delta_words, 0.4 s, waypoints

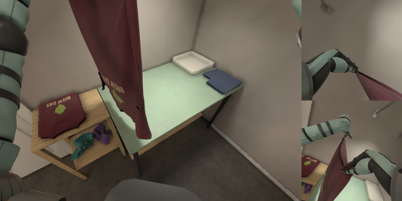R -51 -6 334, -37 92 16, -31 -29 91, 0, tips 11 34 106, 19 44 106, 6 47 107. L -328 -5 639, -31 82 48, 27 56 -78, 0, tips 10 -40 104, 18 -38 104, 3 -43 107. Base. Camera 728, 0 73 69, 100 0 0

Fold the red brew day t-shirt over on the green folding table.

R left 2 up 1 near 3 tipnear 2 ccw 1t506538480i496476487m498485492 L left 2 near 2 tipnear 1 ccw 1 open 1t507468482i496519489m501514492 B499500500
